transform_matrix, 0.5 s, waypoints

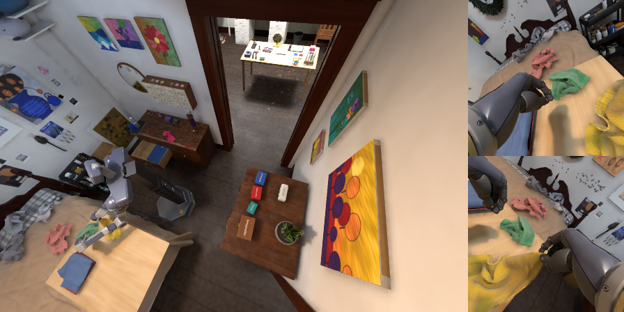R 487 123 212, 26 -2 -97, 89 -37 25, 0, tips 19 46 122, 26 59 126, 4 54 124, -12 51 122, -28 53 109. L 623 263 192, 14 -18 -97, -84 50 -21, 0, tips 14 -55 122, 25 -51 122, 3 -52 124, -12 -54 122, -28 -56 109. Base. Camera -791 894 1782, -13 -46 -88, -91 41 -8
right matrix: 0.364 0.894 0.261 0.487 0.928 -0.373 -0.016 0.123 0.083 0.248 -0.965 0.212; gripper: 0.000; thumb: 0.019 0.046 0.122; index: 0.026 0.059 0.126; middle: 0.004 0.054 0.124; ring: -0.012 0.051 0.122; little: -0.028 0.053 0.109
left matrix: -0.530 -0.837 0.138 0.623 -0.844 0.505 -0.181 0.263 0.082 -0.212 -0.974 0.192; gripper: 0.000; thumb: 0.014 -0.055 0.122; index: 0.025 -0.051 0.122; middle: 0.003 -0.052 0.124; ring: -0.012 -0.054 0.122; little: -0.028 -0.056 0.109
base: 0.000 0.000 0.000

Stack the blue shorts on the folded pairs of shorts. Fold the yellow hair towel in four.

right thumb: 0.020 0.073 0.106; index: 0.020 0.038 0.117; middle: 0.005 0.047 0.121
left matrix: -0.364 -0.928 0.078 0.578 -0.931 0.362 -0.044 0.298 0.012 -0.088 -0.996 0.129; gripper: 0.033; thumb: 0.012 -0.021 0.125; index: 0.025 -0.072 0.125; middle: 0.003 -0.072 0.125; ring: -0.012 -0.070 0.121; little: -0.028 -0.072 0.109
